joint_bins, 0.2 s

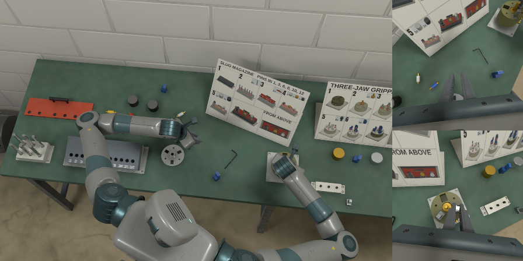R joints 49 43 -59 120 -140 96 71, 612 -243 93, 43 -8 -90, -17 -99 0, 11. L joints 54 49 -65 132 -127 85 45, 533 173 120, 36 -21 -91, -50 -86 0, 19. Torso joints 826. Base. Camera -92 -252 1846, 35 23 -91, 46 -89 -5

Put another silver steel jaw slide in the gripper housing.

127 128 127 127 126 126 128 0 128 128 128 128 128 128 128 38 128 128 128 128
